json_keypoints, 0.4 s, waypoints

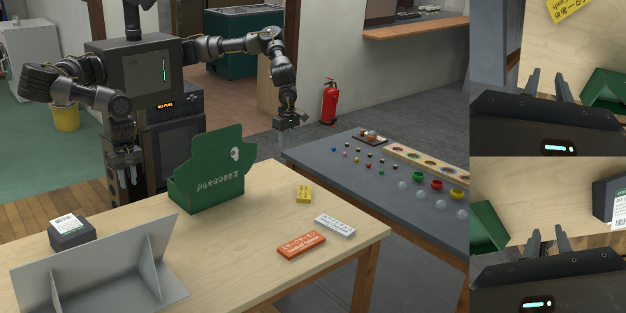R 446 -300 171, 0 1 -100, -9 -100 -1, 30. L 588 340 172, 0 0 -100, -8 -100 0, 30. Base. Camera 1660 -910 916, -66 60 -44, 67 74 0
{"right": {"points": [445.3, -300.7, 291.0, 447.8, -275.3, 171.1, 443.5, -324.8, 170.8]}, "left": {"points": [588.0, 340.6, 292.5, 586.0, 315.1, 172.6, 590.2, 365.2, 172.4]}, "base": [0.0, 0.0, 0.000]}

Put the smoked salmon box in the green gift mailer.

{"right": {"points": [445.6, -300.0, 290.5, 447.3, -275.1, 170.6, 443.1, -324.5, 170.5]}, "left": {"points": [588.4, 339.6, 292.2, 586.5, 314.2, 172.3, 590.6, 364.3, 172.1]}, "base": [28.5, -1.5, -0.106]}
